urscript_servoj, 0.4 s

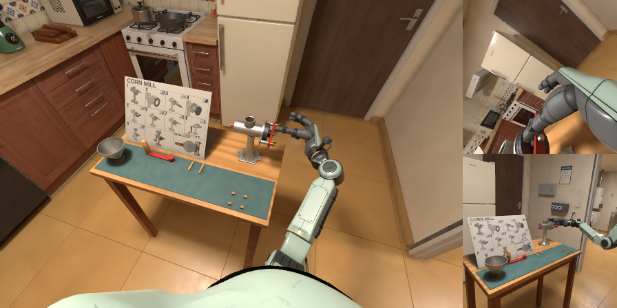R joints 3 22 87 69 -54 34, 757 186 196, 13 99 0, 98 -13 -13, 104, tips 19 -6 149, 30 117 151, 8 119 150, -14 49 80. Torso joints 585. Base. Head 31 49. Camera 97 41 739, 56 34 -75, 52 -85 0
servoj([0.0482, 0.3911, 1.5214, 1.1984, -0.9340, 0.5986])
rq_move(24)
set_thumb([0.019, -0.006, 0.149])
set_index([0.030, 0.117, 0.151])
set_middle([0.008, 0.119, 0.150])
set_ring([-0.014, 0.049, 0.080])
set_torso([0.585])
set_base([0.000, 0.000, 0.0000])
set_head([0.5490, 0.8513])

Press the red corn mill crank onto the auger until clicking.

servoj([-0.0131, 0.2850, 1.9286, 0.8438, -1.0815, 0.8746])
rq_move(78)
set_thumb([0.019, 0.004, 0.148])
set_index([0.030, 0.101, 0.150])
set_middle([0.008, 0.102, 0.150])
set_ring([-0.014, 0.049, 0.079])
set_base([0.000, 0.000, 0.0001])
set_head([0.5467, 0.8517])
